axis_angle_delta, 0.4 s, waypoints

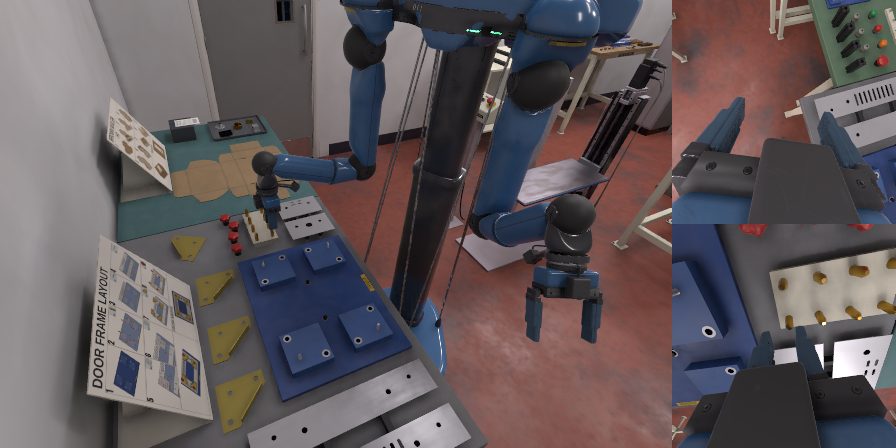R 321 -384 89, 1 1 -100, -49 -87 -1, 30. L 393 446 288, 48 34 -81, 57 -82 0, 94. Base. Camera 956 311 861, -63 -43 -64, -58 81 3

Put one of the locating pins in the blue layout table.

right position: -0.2 -0.5 -0.5; rotation: -0.33 0.22 -0.92 1.2
left position: 0.0 0.0 0.0
base: 0.0 0.0 0.0
